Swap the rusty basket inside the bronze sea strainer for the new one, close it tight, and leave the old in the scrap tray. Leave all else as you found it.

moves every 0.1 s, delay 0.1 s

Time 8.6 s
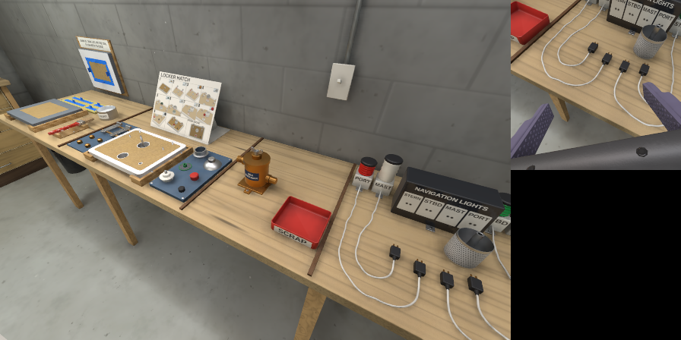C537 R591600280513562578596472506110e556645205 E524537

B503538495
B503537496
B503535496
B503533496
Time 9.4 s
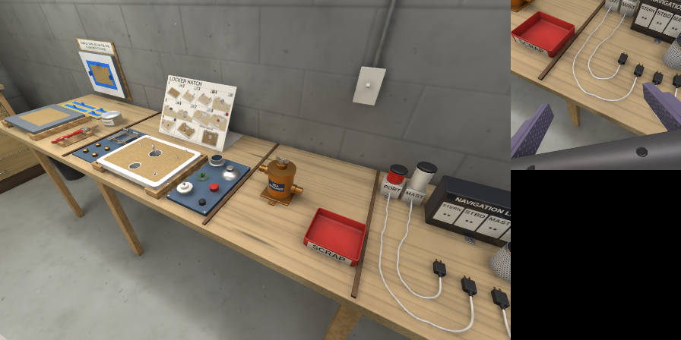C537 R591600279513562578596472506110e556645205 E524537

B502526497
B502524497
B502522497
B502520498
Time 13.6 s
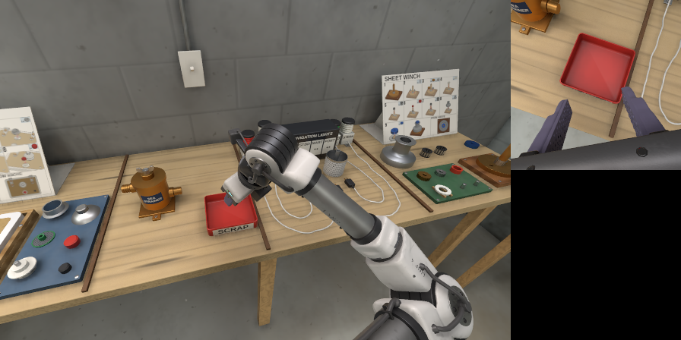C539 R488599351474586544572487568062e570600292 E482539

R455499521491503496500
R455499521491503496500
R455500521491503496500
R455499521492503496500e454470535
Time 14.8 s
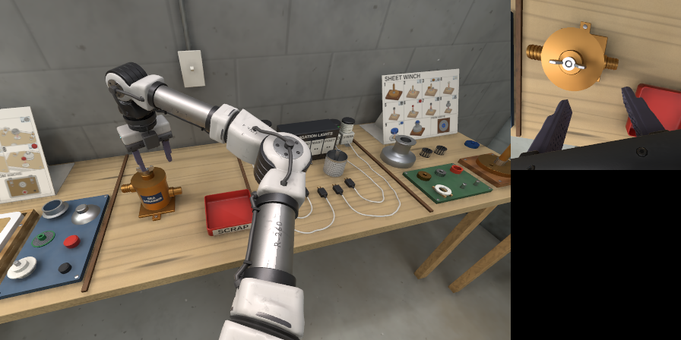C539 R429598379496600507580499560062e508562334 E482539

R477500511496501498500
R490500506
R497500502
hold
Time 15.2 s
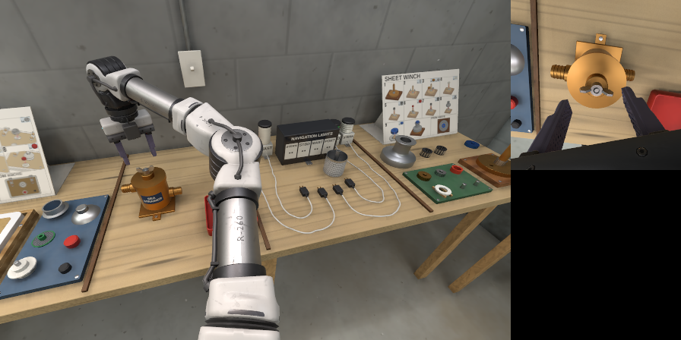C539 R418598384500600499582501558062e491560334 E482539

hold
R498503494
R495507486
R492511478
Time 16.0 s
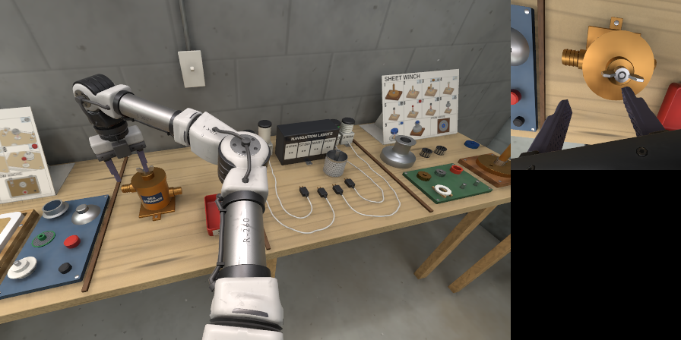C539 R414606373499600500582500558062e495564335 E482539

R509504516
R503500523
R492499523500500499500
R482499518
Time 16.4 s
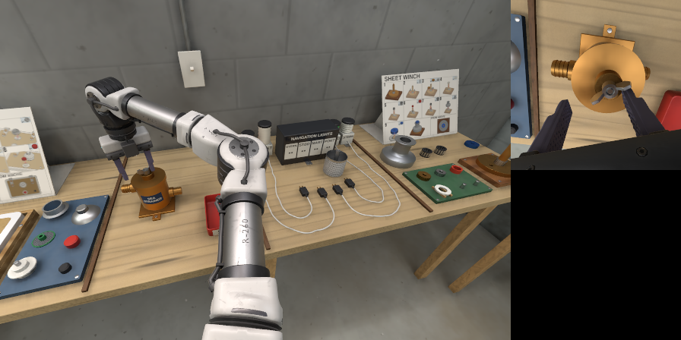C539 R415608380500600500582501558062e494565336 E482539

R476500508
R478500494
R484499483
R495499477
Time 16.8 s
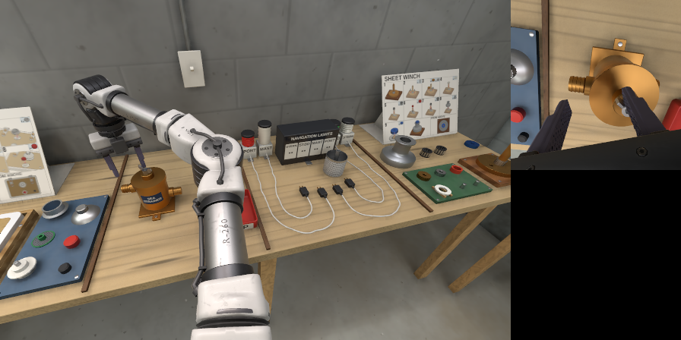C539 R407608381501600500582500558063e483565335 E482539

R507499475
R518500482
R524500492
R522500505
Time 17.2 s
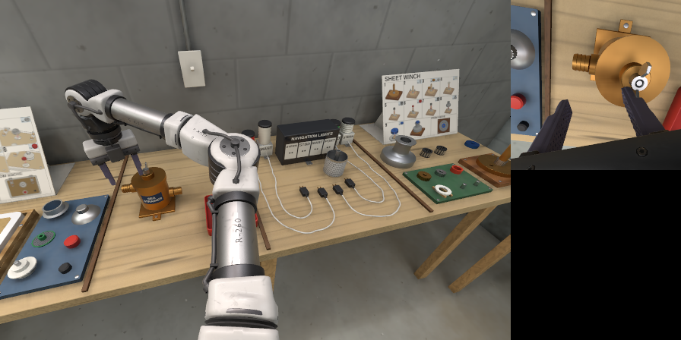C539 R411607373500600501581500558062e490564335 E482539

R516500516
R506500523
R494500526
R483500520
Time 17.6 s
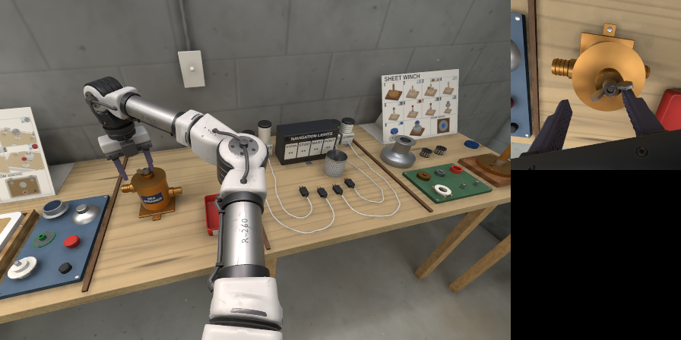C539 R415607379500600500582500558062e494565336 E482539

R476500509
R477499495
R483499484
R494499477
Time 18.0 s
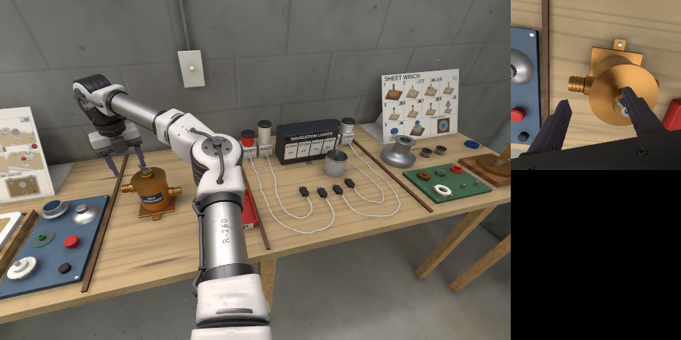C539 R407607381501600500582500558063e483564335 E482539

R506500475
R518500482
R524500491e529506502
R523499504e521506501
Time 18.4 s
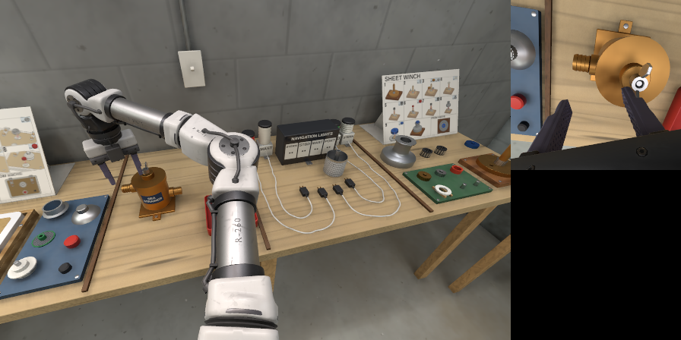C539 R411607373500600501581500558062e490564335 E482539

R517500516e509502500
R507500524
R494500526
R483500519
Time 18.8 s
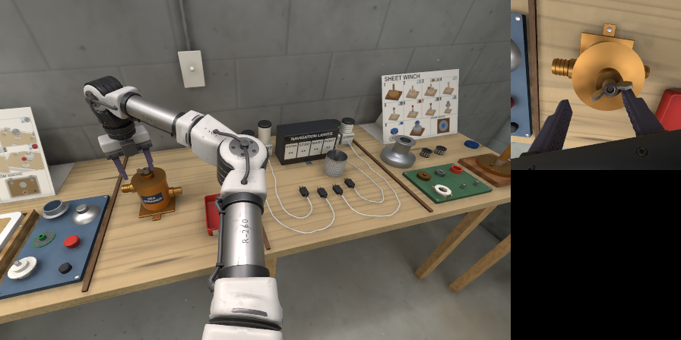C539 R416607380500600500582500558062e494565336 E482539

R476500509
R478500496
R483500485
R494500477
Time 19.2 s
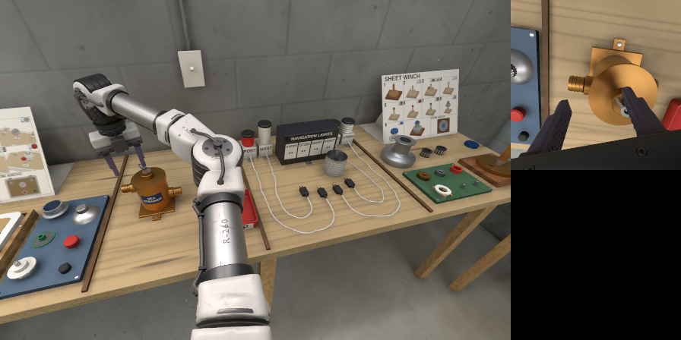C539 R407607381501600500582500558063e483565335 E482539

R505500474
R517499481
R523499490
R523500504
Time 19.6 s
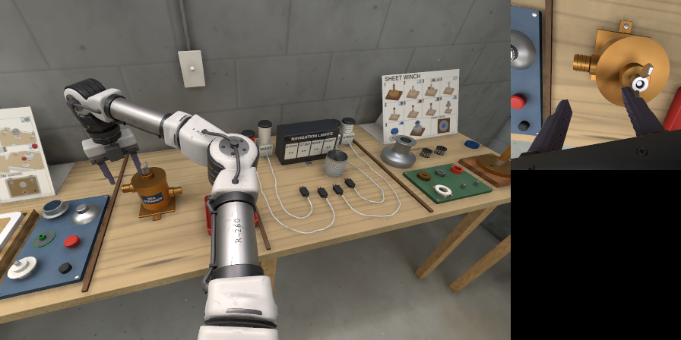C539 R411607373500600501581500558062e490565335 E482539

R517500515
R507500523
R496500526
R484500520
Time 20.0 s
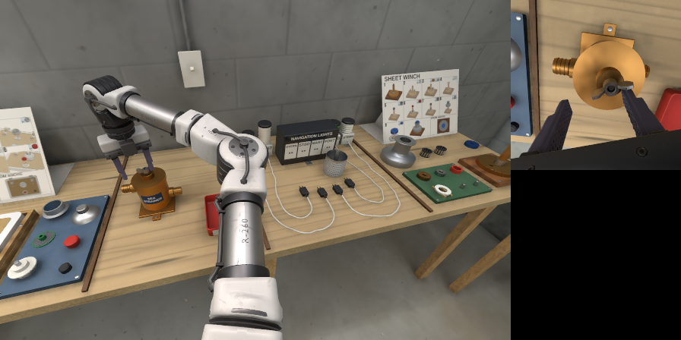C539 R416607379500600500582500558062e494565336 E482539

R476500510
R477500496
R483500485
R493500477
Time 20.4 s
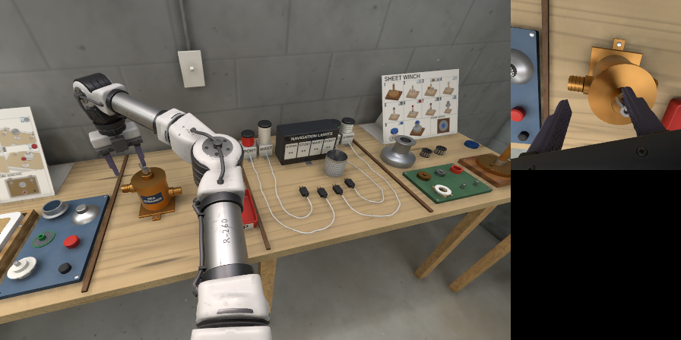C539 R408607381501600500582500558063e483564335 E482539

R504499475
R516499481
R523499490
R523500503
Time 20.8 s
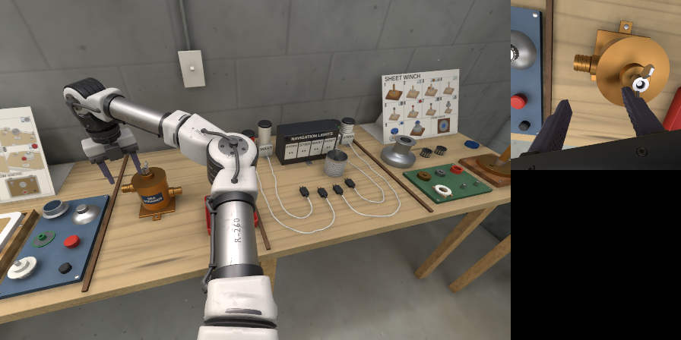C539 R410606373500600501581500558062e489564335 E482539

R518500514
R508500523
R496500526
R484500519
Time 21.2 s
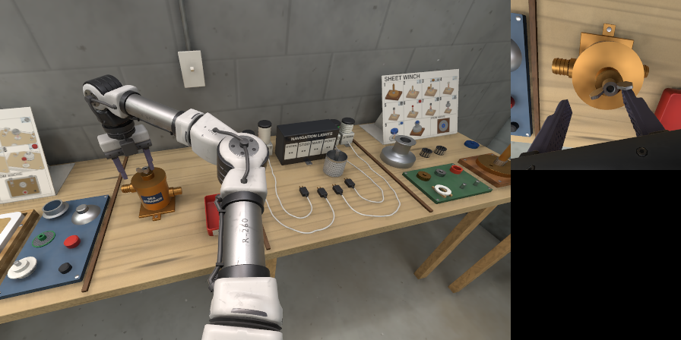C539 R416606379500600500582500558062e494564335 E482539

R480500511
R497503504
R517506500
R523505500
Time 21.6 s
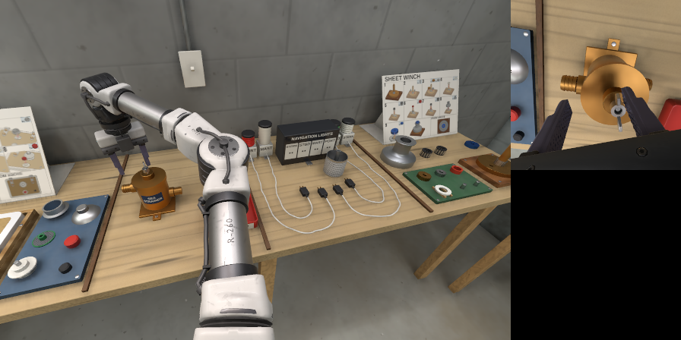C539 R413607383501600500582500558062e486564335 E482539

R516503499
R507502499
hold
R501501500
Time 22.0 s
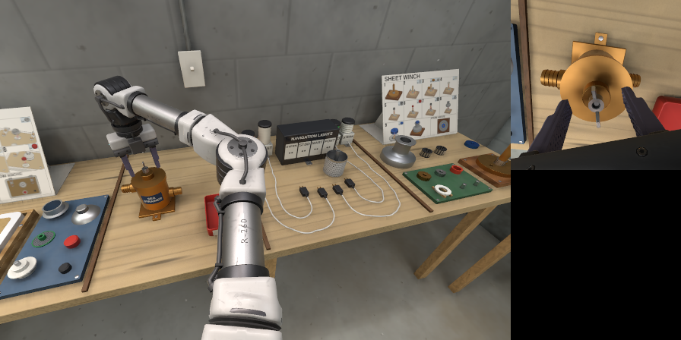C539 R418608383500600500582500558062e494565336 E482539

hold
R500500500500500500460
R500500500500500500460
R500500500500500500460
hold
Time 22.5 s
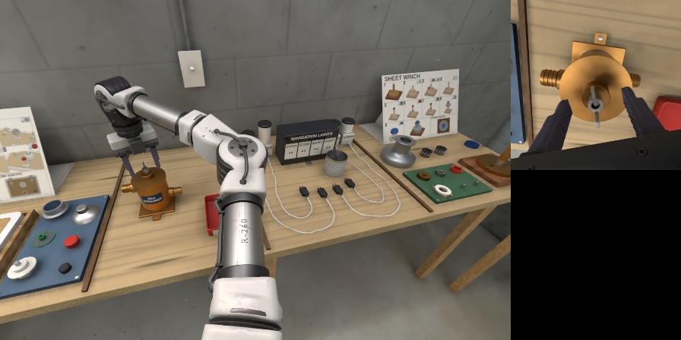C539 R419609383500600500582500558062e494565336 E482539

R500500500500500500460
R500500500500500500466
hold
hold
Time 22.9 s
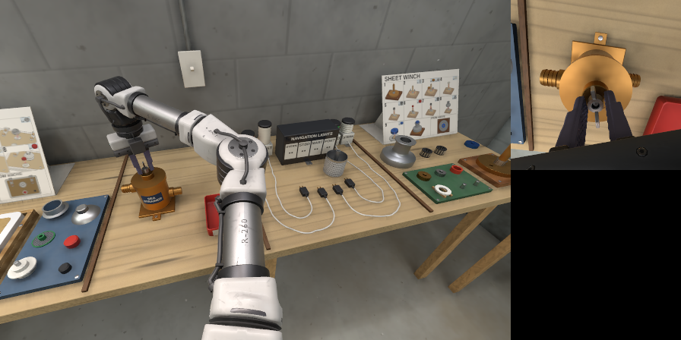C539 R419609383500600500582500558022e494565335 E482539

hold
hold
R500498500
R500491500
R501483501500501500500
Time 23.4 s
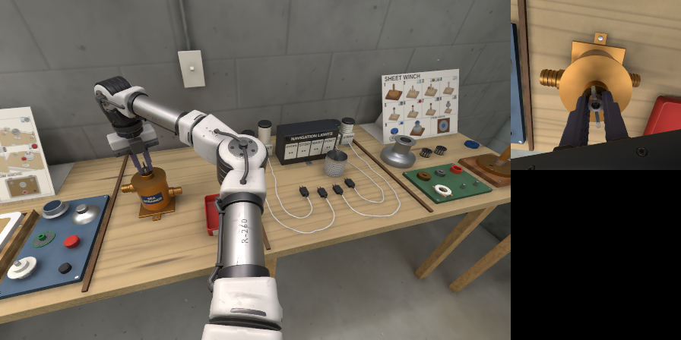C539 R419608383500600500582500558017e494565335 E482539

R508485507500503500500
R516491514500505500500
R526499524500507500500
R535503531500510500500
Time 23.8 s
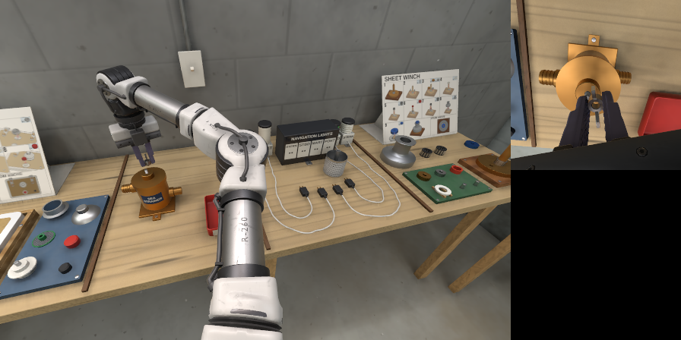C539 R422603386500600500584500554017e494562335 E482539

R539505535500511500500
R540507535500511500500
R537513533501511500500
R533521529501510500500
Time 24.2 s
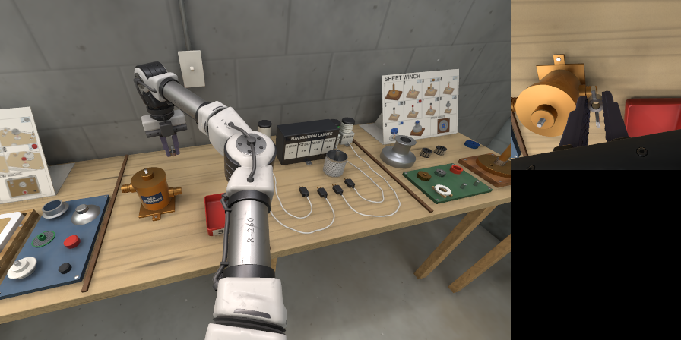C539 R438605400500600499591500541017e498563335 E482539

R524533521500507500500
R515544514500504500500
R507551507
R502552502
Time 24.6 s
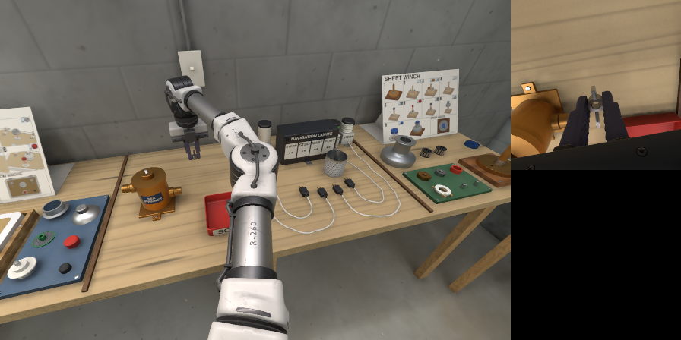C539 R449618410499600499595501530017e500570336 E482539

R500548500
R500541500
R500529499
R499516499e499512501
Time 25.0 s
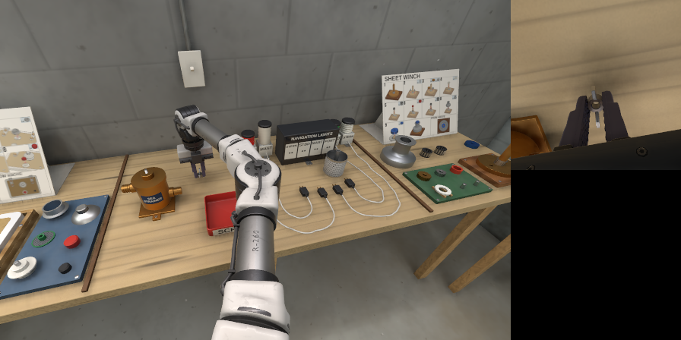C539 R450639410500600500595500530017e501580336 E482539

R500506500
hold
R500501500
hold
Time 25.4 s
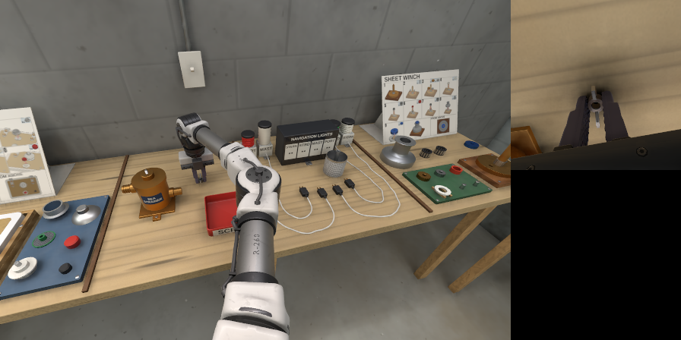C539 R449644410499600500595501530017e502584336 E482539

R500501500500500499539
hold
hold
hold
hold
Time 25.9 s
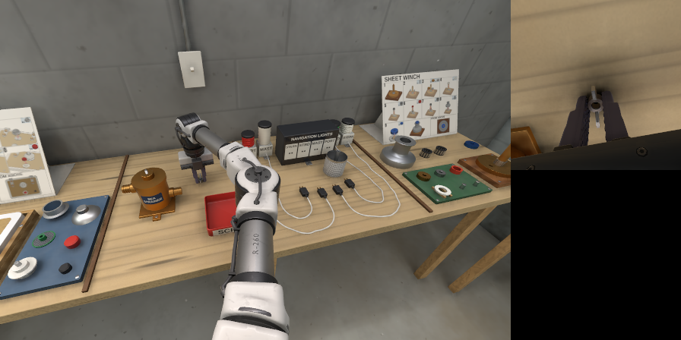C539 R449644410500600500595500530022e501584336 E482539

hold
hold
hold
R500498500
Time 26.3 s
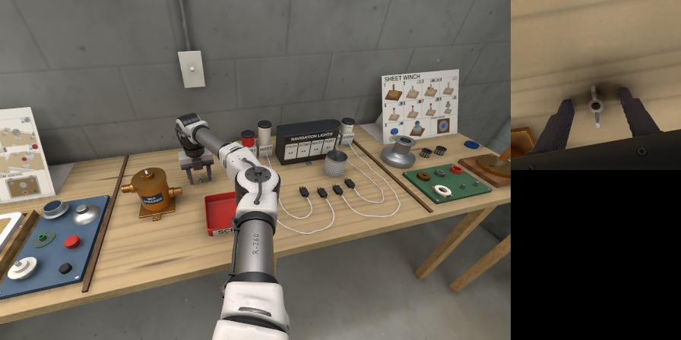C539 R449644410500600500595500530056e501584336 E482539

R500489500
R500479500501500501500
R500471501504500502500
R499466502508499503500
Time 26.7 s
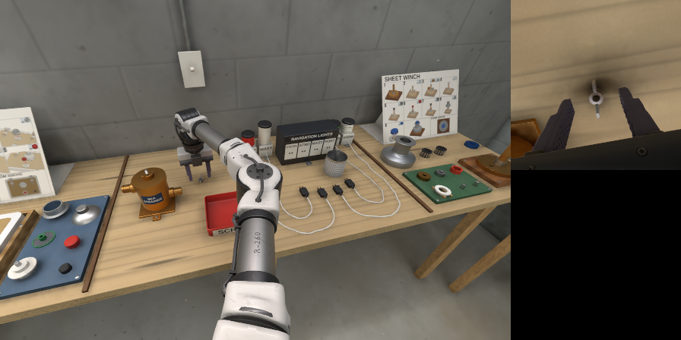C539 R449638410500600501595500530056e502581336 E482539

R497462501513497504500
R496461499516496505500
R493464495517496506500
R490468490517496506500
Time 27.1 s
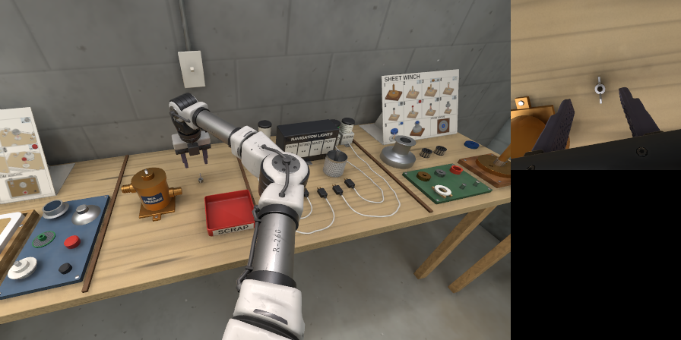C539 R448622410493597521594499534056e514574334 E482539

R487474485517497506500
R484478480517497507500
R480484475516496507500
R478488470516496508500
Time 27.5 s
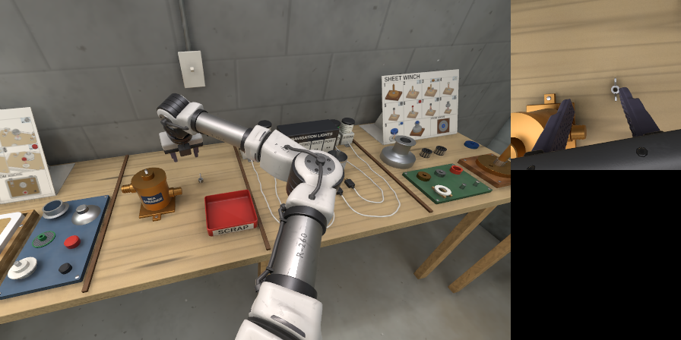C539 R442611403482588545592499539056e527570330 E482539

R476491466516496508500e519507492
R475493464516496508500e515511494
R474494464516495508500
R476494466515496508500
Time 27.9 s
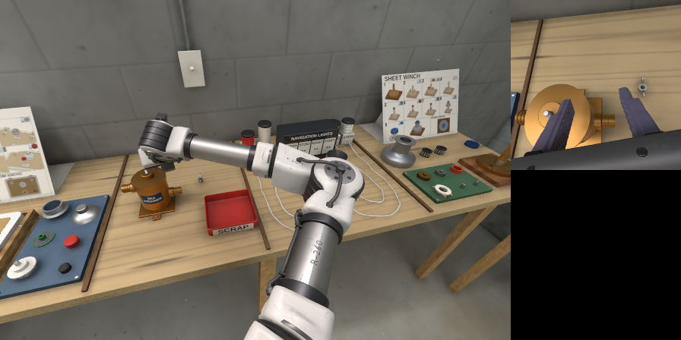C539 R431606388470571563590499544056e535572326 E482539

R478498474512497507500
R480503486509497506500
R483509500506498503500
R487514511
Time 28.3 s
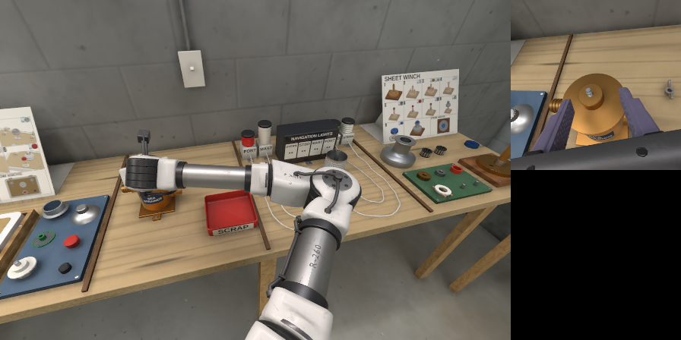C539 R422606379460556572588500548056e536578327 E482539

R490514515501500501500
R492513514
R496507509500500500500
hold
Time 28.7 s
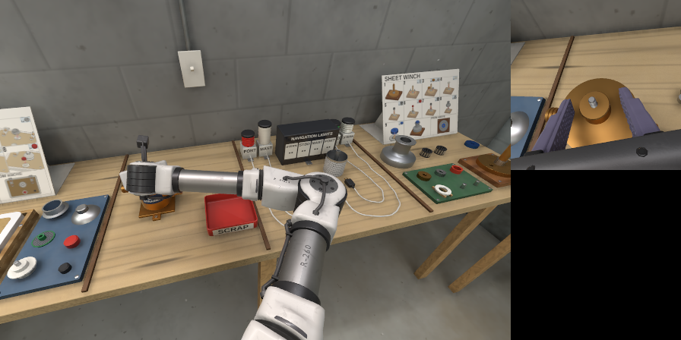C539 R418612385460555573588500548056e531583329 E482539

R500500500
hold
R500501500500500500460
R499501499500500500460
R498501498500500500460
